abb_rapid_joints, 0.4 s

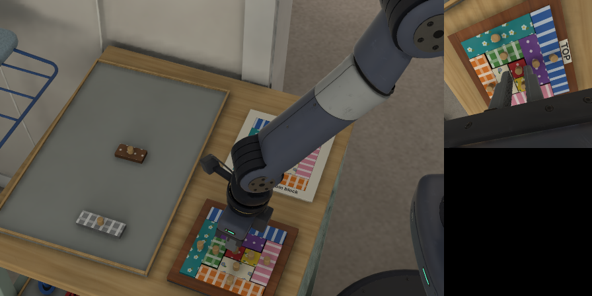R joints -3 42 99 -7 32 35, 494 6 61, 12 -6 -99, -45 -89 0, 20. Torso joints 538. Base. Camera 542 641 1060, -2 -64 -77, -100 2 1
MoveAbsJ [-2.5,41.9,99.4,-6.6,32.2,34.8], vmax, fine, tool0;
g_MoveTo 20.3;
Set_torso [538.1];
Set_base [0.0,0.0,0.0];

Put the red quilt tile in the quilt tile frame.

MoveAbsJ [-2.6,39.6,99.3,-6.2,34.7,34.4], vmax, fine, tool0;
